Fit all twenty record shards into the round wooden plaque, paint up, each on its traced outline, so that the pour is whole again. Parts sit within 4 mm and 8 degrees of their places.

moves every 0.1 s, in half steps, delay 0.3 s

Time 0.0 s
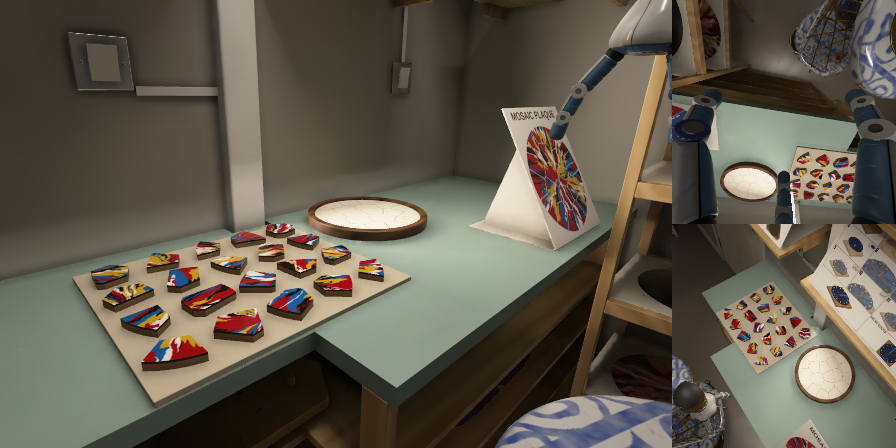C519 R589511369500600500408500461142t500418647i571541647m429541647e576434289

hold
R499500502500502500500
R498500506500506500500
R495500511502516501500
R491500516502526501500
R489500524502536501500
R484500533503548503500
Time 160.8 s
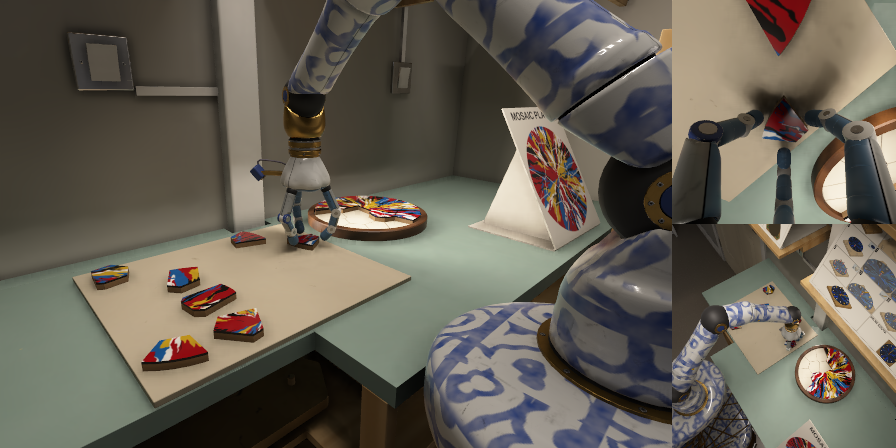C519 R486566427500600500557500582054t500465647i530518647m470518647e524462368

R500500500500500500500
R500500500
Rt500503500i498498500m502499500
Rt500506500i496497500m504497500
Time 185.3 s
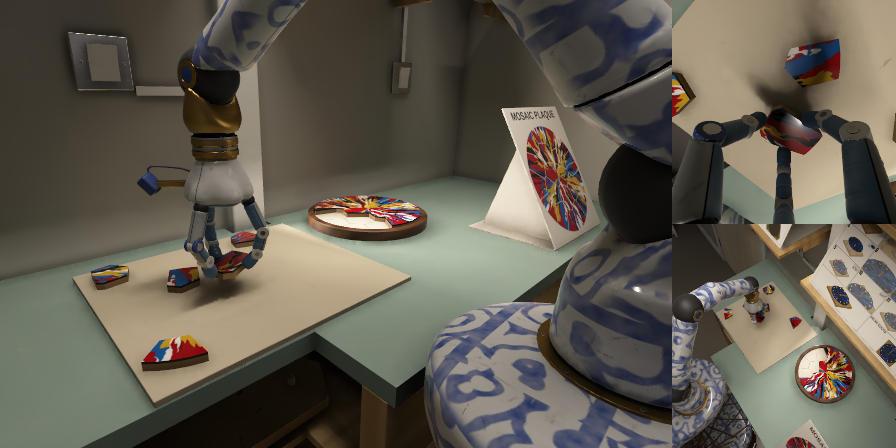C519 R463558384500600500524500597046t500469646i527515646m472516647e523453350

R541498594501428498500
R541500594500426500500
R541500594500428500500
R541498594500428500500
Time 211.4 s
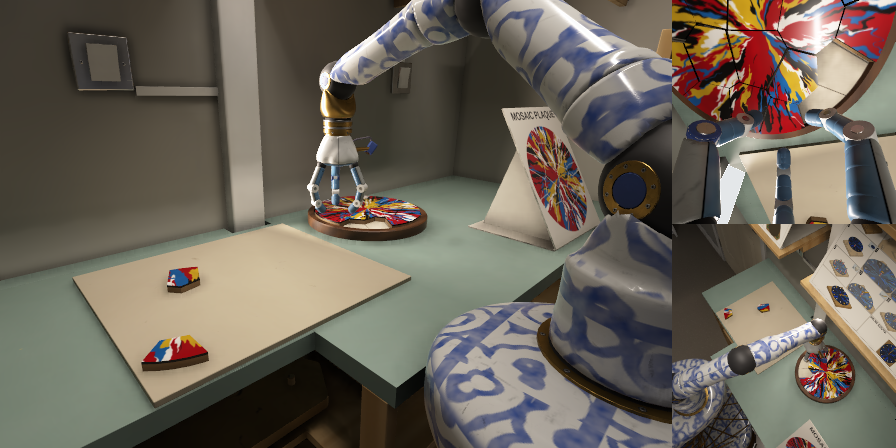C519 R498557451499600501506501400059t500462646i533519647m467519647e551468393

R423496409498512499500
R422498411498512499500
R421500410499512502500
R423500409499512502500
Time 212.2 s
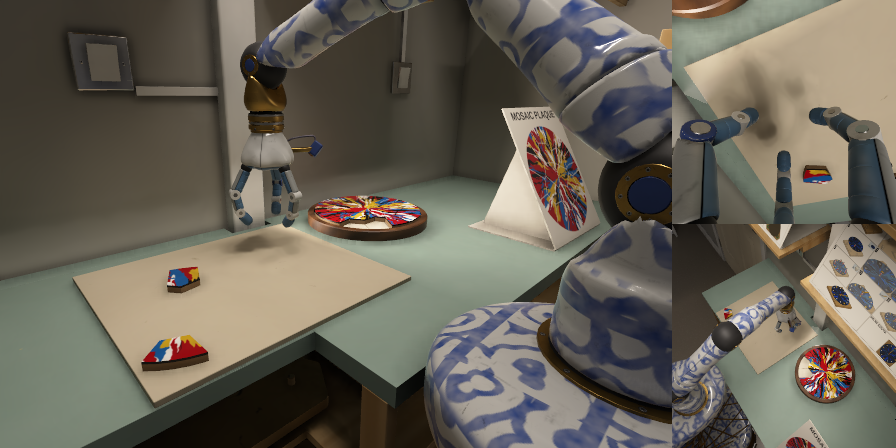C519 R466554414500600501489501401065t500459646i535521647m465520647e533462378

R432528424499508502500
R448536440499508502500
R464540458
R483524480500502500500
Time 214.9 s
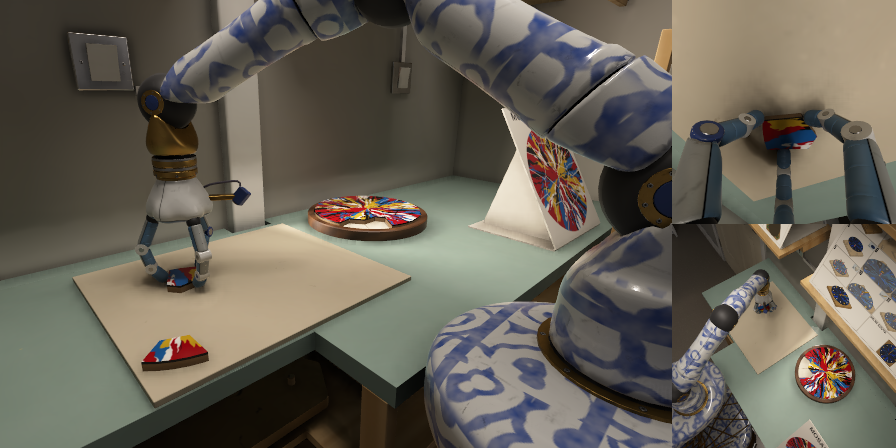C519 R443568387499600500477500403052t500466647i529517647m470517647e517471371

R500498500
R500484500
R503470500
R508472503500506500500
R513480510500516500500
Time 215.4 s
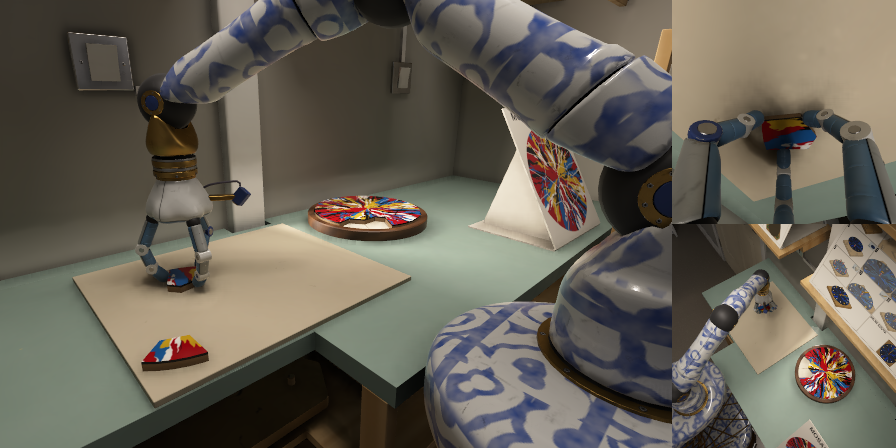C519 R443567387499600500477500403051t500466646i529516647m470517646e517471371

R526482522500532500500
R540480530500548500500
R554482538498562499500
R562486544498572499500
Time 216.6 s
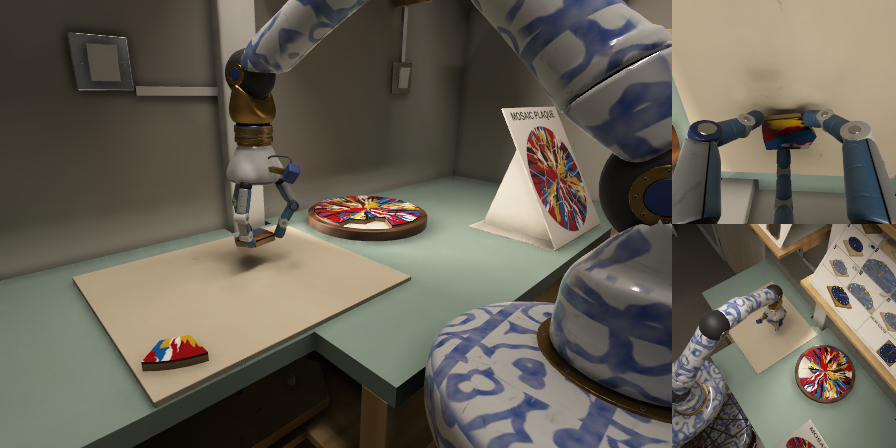C519 R471558408499600500401500485051t500466646i529516647m470517646e533456370

R562500547498576499500
R562500547501576498500
R565498547501576498500
R563498546500574500500
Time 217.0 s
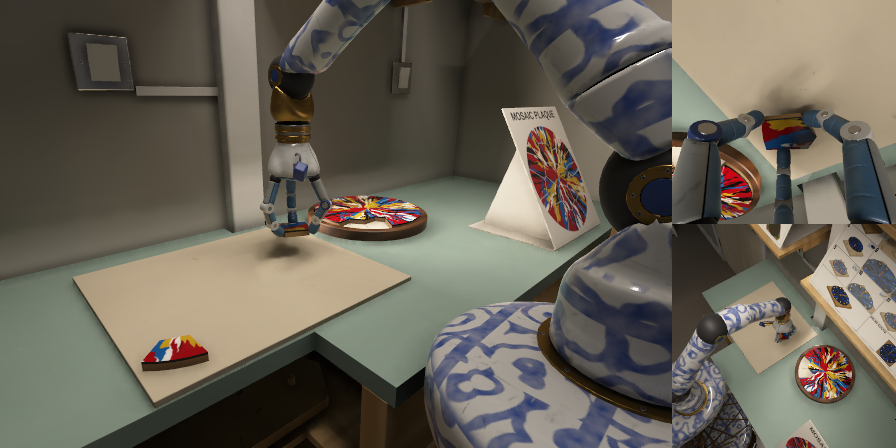C519 R485558419500600500410500543051t500466646i529516647m470517646e537454370

R562500547500574500500i491497498m507496499
R562500547500576500500
R564502548500576500500
R562504547501574498500
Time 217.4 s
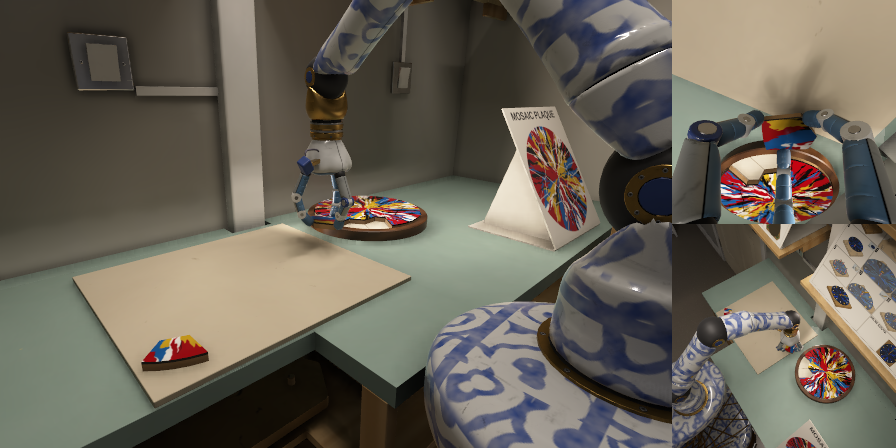C519 R499558430500600500449500586051t500466646i529516647m470517646e540454372

R559506545501572498500
R553506540502566501500i493496498m509497497
R541506531502550501500
R529506522501534498500
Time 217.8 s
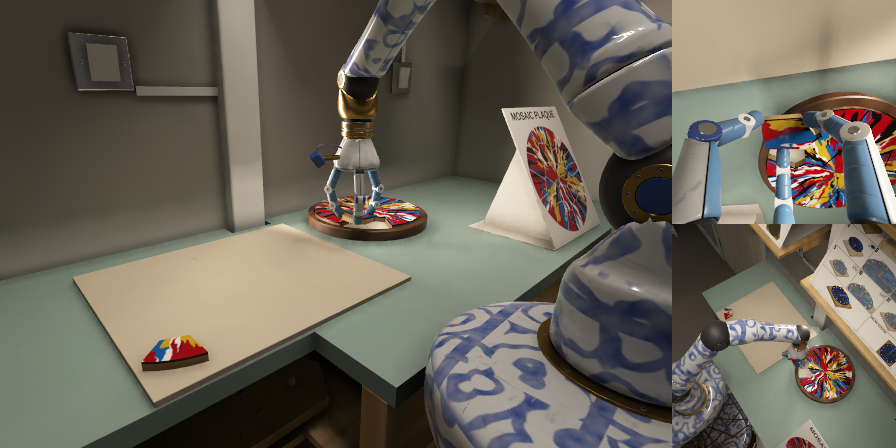C519 R513559440501600499505501600051t500466646i528517647m469516647e541456376

R514504511501516498500
R503502502500504500500
hold
hold
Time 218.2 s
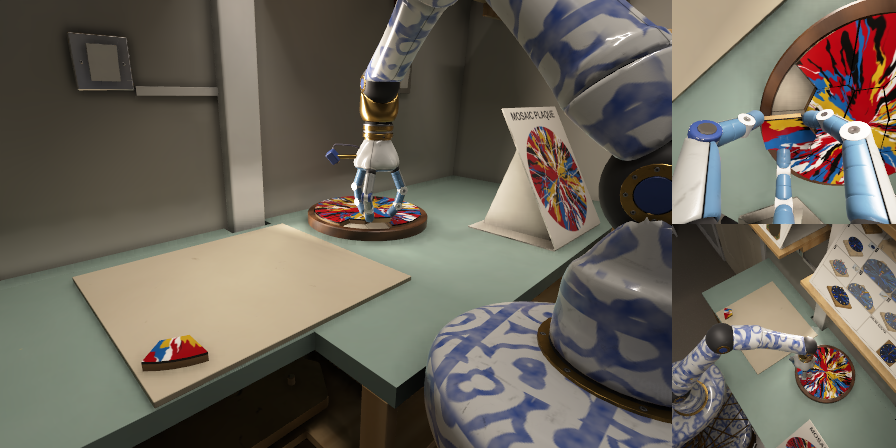C519 R521560447500600500538500592051t500466646i528516647m470517647e542458378

R500504500502498501500
R499508502
R499510502
R500510500
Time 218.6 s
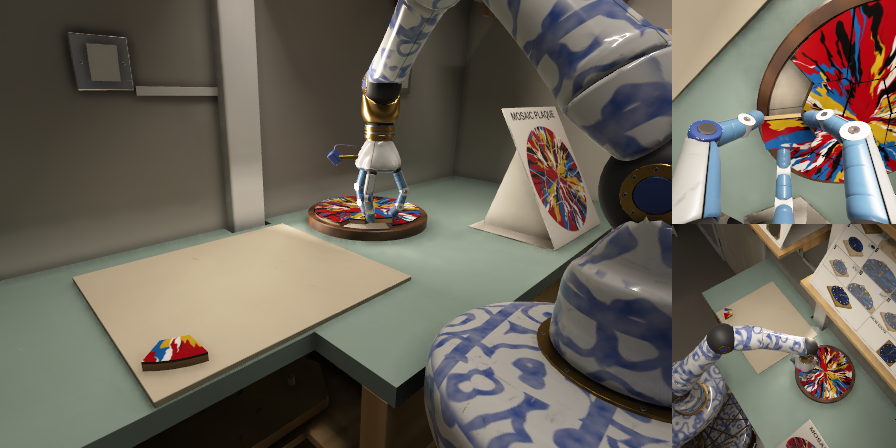C519 R521560447500600500539500592051t500466646i528516647m470517647e542458379

R502506504
R501500508
hold
R500500500
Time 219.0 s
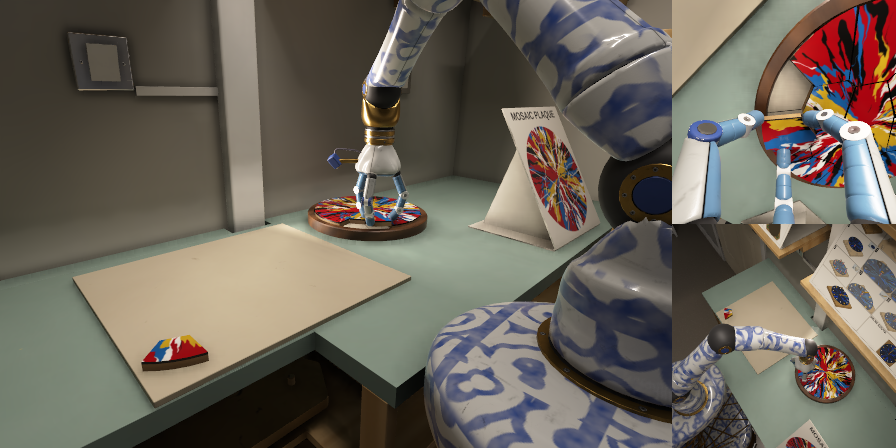C519 R521563447500600500538500592051t500466646i528516647m470517647e541459380

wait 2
Rt500503499i494497498m506497498
Rt500501500i498499500m502499500
Rt500499500i501500500m499500500
Rt500499500i501501500m499501500
Rt500498500i502501500m499501500
Rt500498500i502501500m498501500
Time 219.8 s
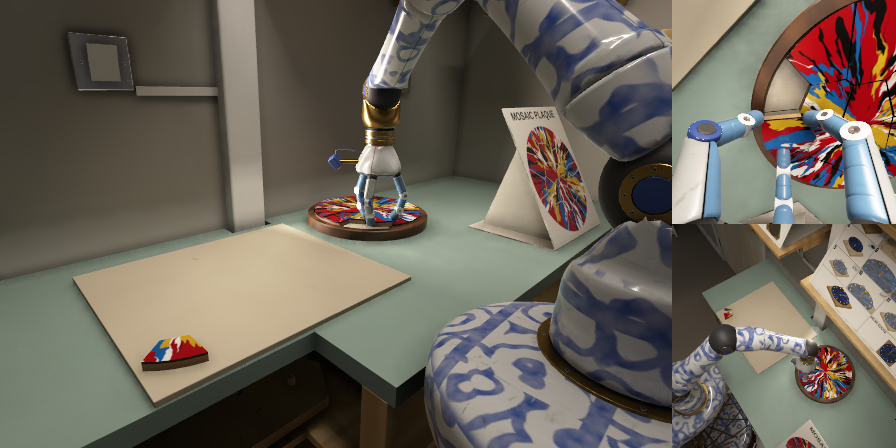C519 R521563448500600500538500592052t500465646i529517647m469517647e542459380

Rt500497500i503502500m497502500
Rt500498500
Rt500499500
hold
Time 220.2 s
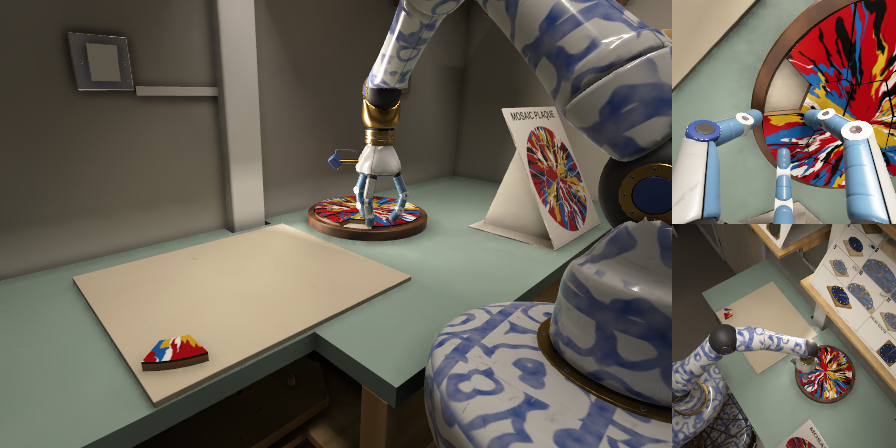C519 R521563448500600500538500592059t500462646i531518647m467518647e542459380

R500498500
R500484500
R500472500i502501500
R500480500
R500494500t500499500
hold
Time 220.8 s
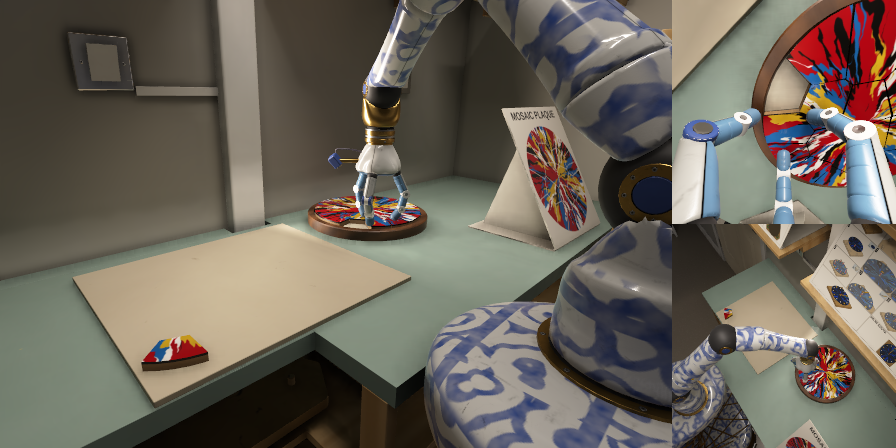C519 R521560448500600500538500592061t500462646i532519647m466519647e542458379

hold
R487490480500496500500t500502501i497498500m503499500
R474480458500490500500t500502500i496498499m504499499
R462478434500486500500t500506499i492495498m508496498
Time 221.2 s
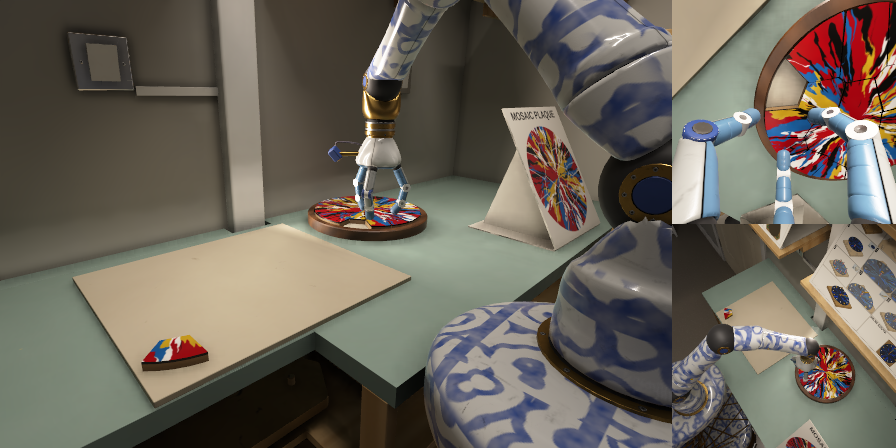C519 R521559448500600500538500592062t500461646i534520647m466519647e542458379

R450484417500484500500t500502500i498499500m501499500
R442490408498482499500i501500500
R440494404498480499500
R439498401499480502500i502501500
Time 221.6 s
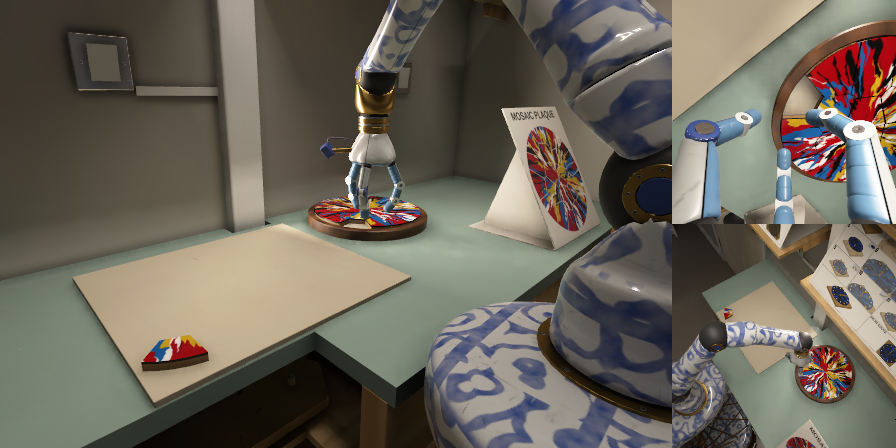C519 R515555437499600501531499595052t500465646i529517646m471517646e542451369

R439500398499478502500
R439500401498480499500
R438498403498480499500
R439500401498480499500
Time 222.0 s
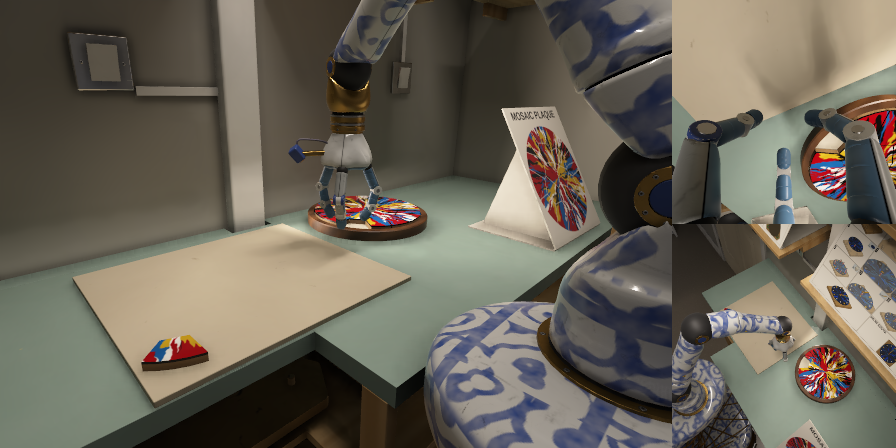C519 R501554415499600501516499599055t500464647i531518646m469518647e541445357

R439500401498480499500
R441500402499480502500
R439500401499480502500
R439498401500480500500
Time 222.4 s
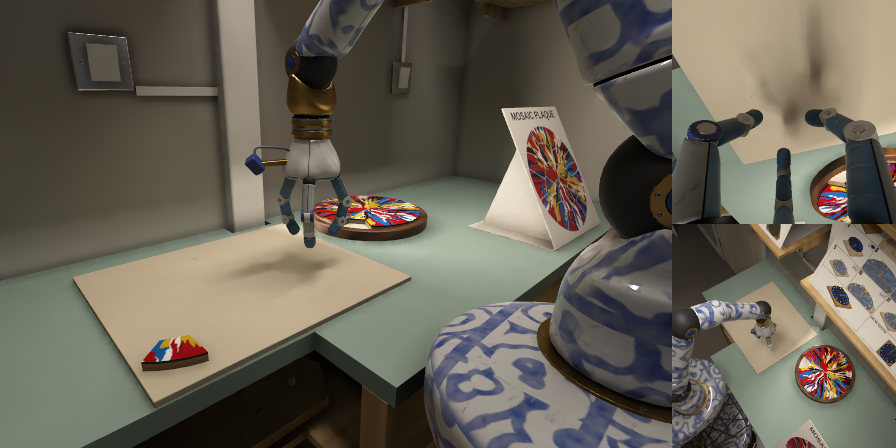C519 R488554393500600501500499600055t500464647i531518646m469518647e538444349

R438500400498478499500
R439502401497480500500
R440504404499480502500
R443514409499480502500
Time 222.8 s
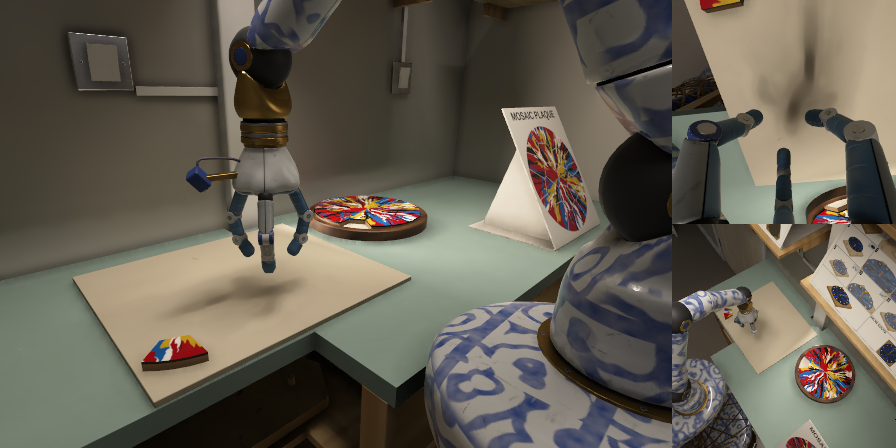C519 R474554370500600501484499599055t500464647i531518646m469518647e534444342

R449528419499482502500
R460536434499488502500
R474538455500492500500
R487524478
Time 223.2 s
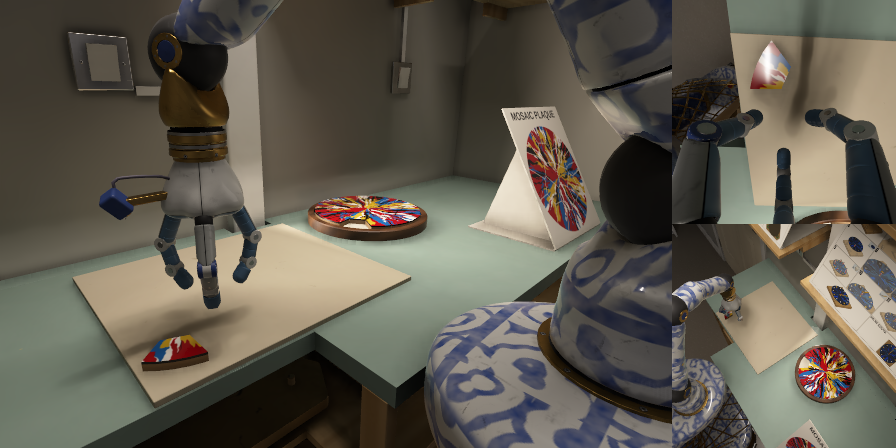C519 R462557349500600500469500595055t500464647i531518646m469518647e526448336

R495508494499498502500
R500500500
hold
R502500501
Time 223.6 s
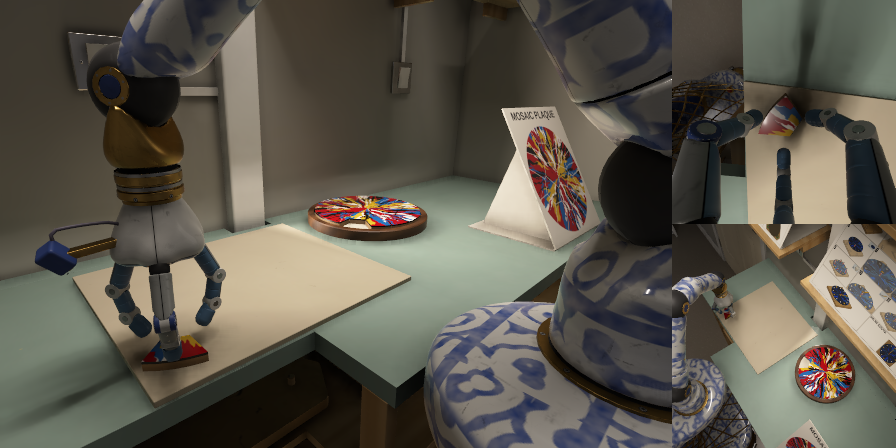C519 R456563341501600501464500593055t500464647i531518646m469518647e521451334

R502508501
R503518500
R503520500
R500514500
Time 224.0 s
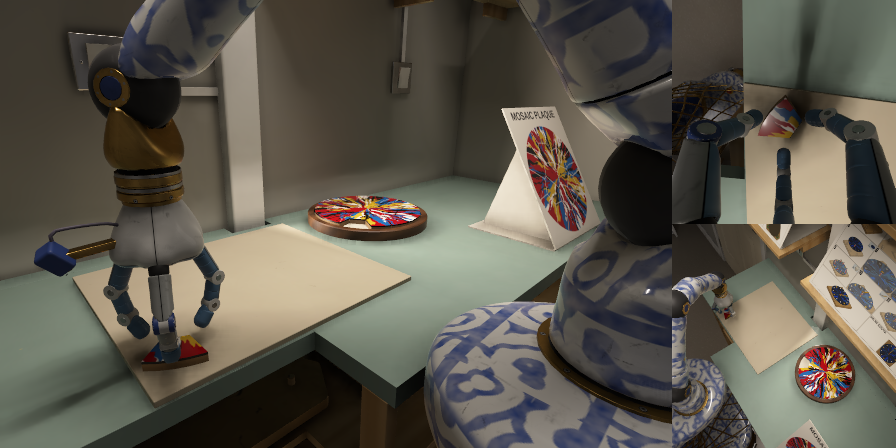C519 R457564341500600500464500593055t500464647i531518646m469518647e521451335

R500508500
hold
hold
hold
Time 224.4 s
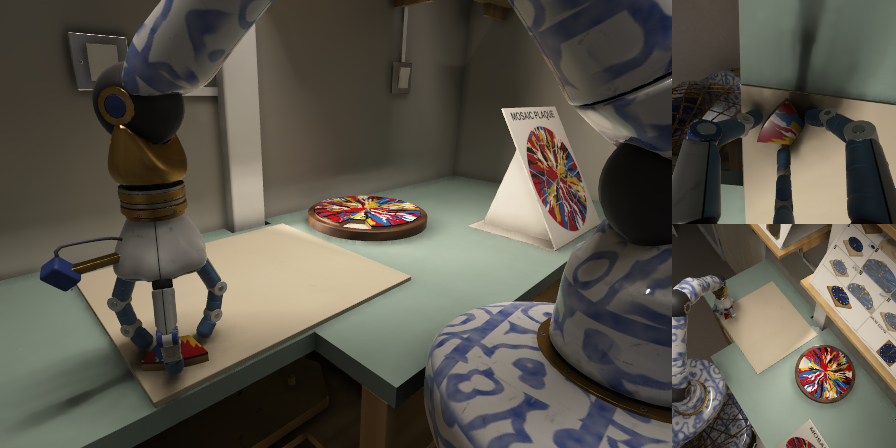C519 R457567341500600500464500593055t500464647i531518646m469518647e520452335

Rt500505500i496498500m504498500
hold
Rt500505500m504498500
Rt500505500i496498500m504498500
Rt500505500i496498500m504498500
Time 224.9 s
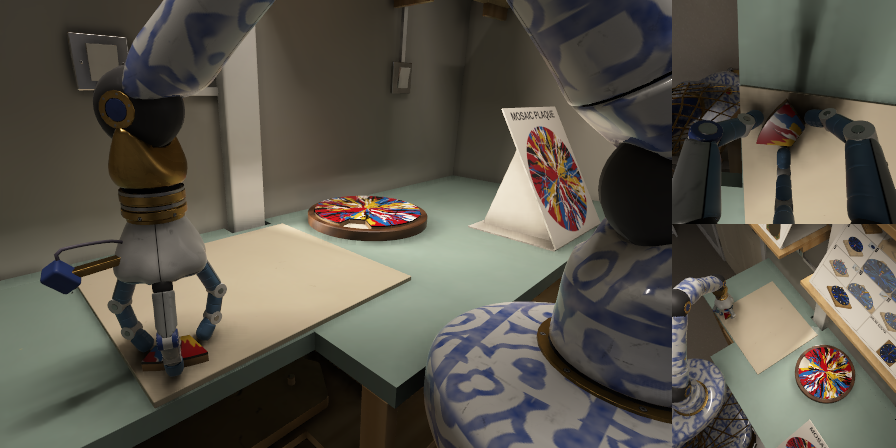C519 R457567341500600500464500593049t500468647i529517646m471516647e520452335

Rt500505500i496498500m504498500
Rt500502499i499499499m502499499
Rt500505498i495496498m506497498
Rt500506497i493495497m507496497
Rt500506498i493496498
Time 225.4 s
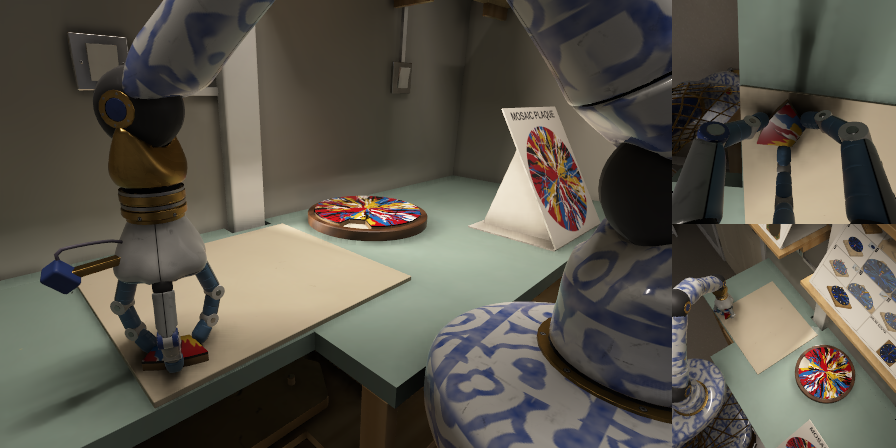C519 R457567341500600500464500593043t500472647i526515647m474515647e520452335

hold
hold
R500490500
R502476501
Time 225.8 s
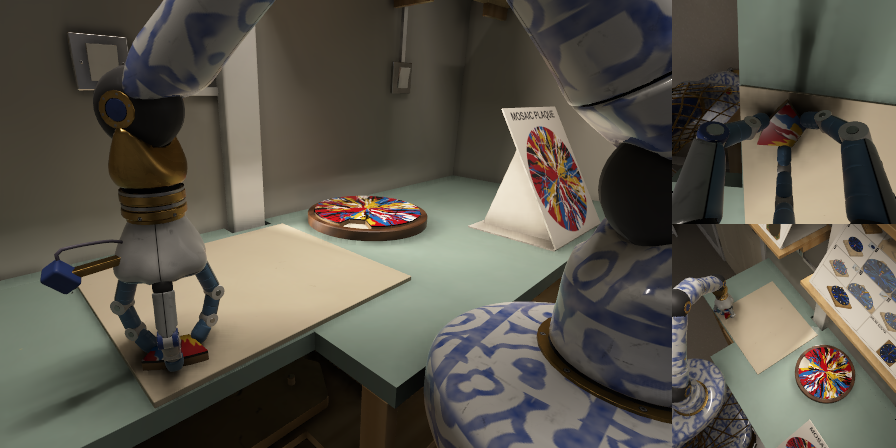C519 R457568341500600500464500593041t500473646i526515646m475515646e520452335

R504470505499502502500
R508474513
R516478532500504500500
R527476553501508498500
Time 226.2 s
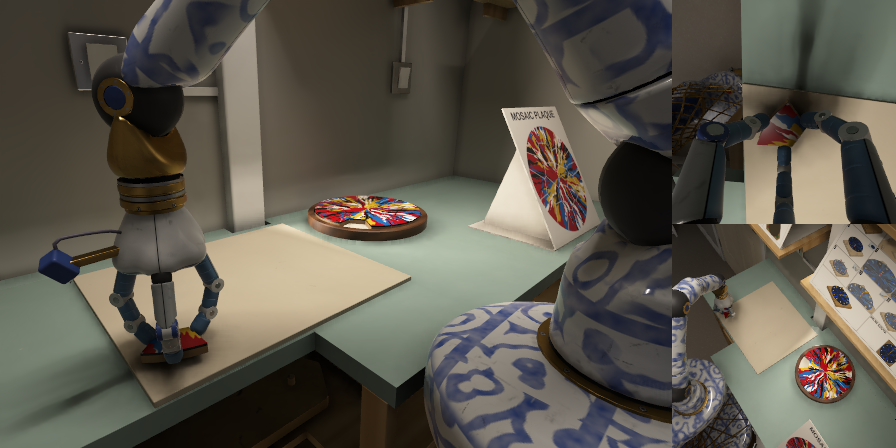C519 R457563341499600500464500593041t500473646i526515646m475515646e522451335

R540480576501512498500
R550486593500514500500
R551492601500516500500
R553496603500516497500
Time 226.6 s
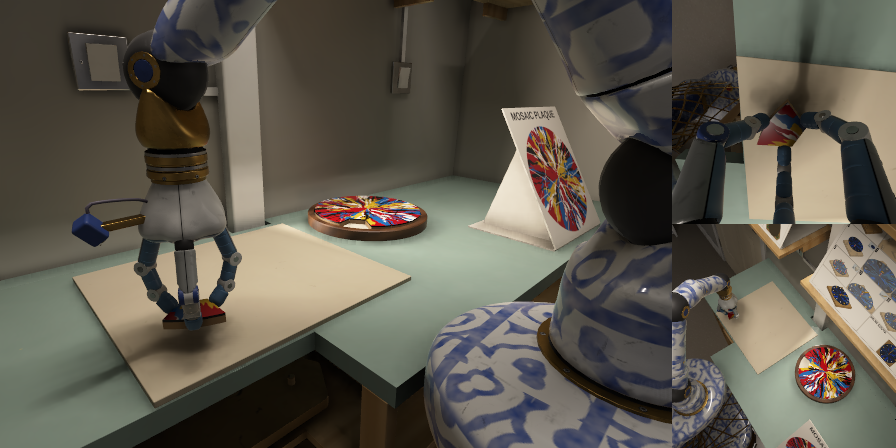C519 R463559353500600500470500595041t500473646i526515646m475515646e527447338

R553500603500516497500
R554500604500516500500
R556500605502516501500
R554500604501514498500
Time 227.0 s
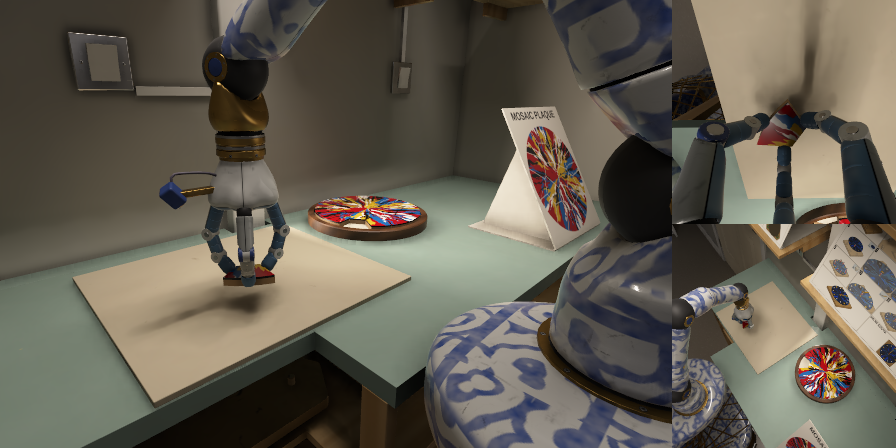C519 R474558375500600499482501598041t500473646i526515646m475515646e533446346

R553500603501514498500
R551500604503516500500
R553498603502516501500
R554498604500516500500
